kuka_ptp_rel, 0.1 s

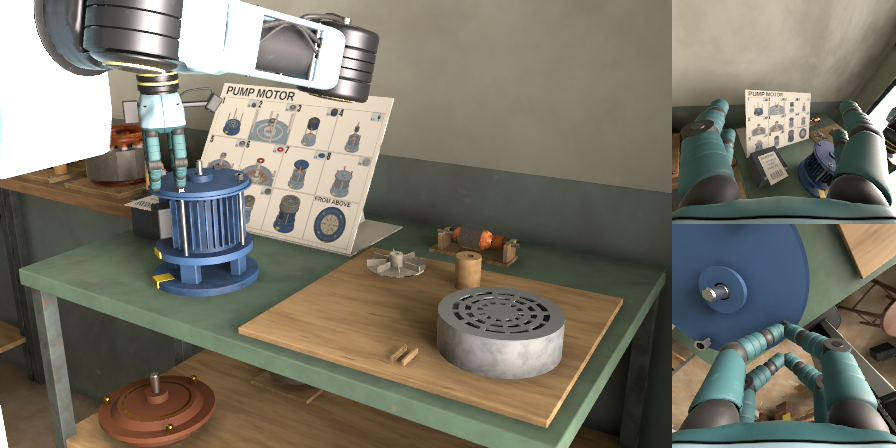R joints 75 19 -84 118 -102 97 46, 321 6 187, 1 0 -100, -63 -78 0, 0, tips 19 -6 130, 19 6 130, -19 5 130, -19 -5 130. L joints -1 22 55 127 -82 85 -108, 411 367 404, 80 -60 -7, -55 -77 31, 112, tips 19 66 131, 19 -66 131, -19 -66 131, -19 66 131. Torso joints 772. Base. Camera -441 -784 472, 80 51 -32, 54 -84 -1

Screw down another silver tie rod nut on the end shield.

R: PTP_REL {A1 -0.17, A2 -0.17, A3 0.14, A4 -0.14, A5 -0.26, A6 0.10, A7 2.99}
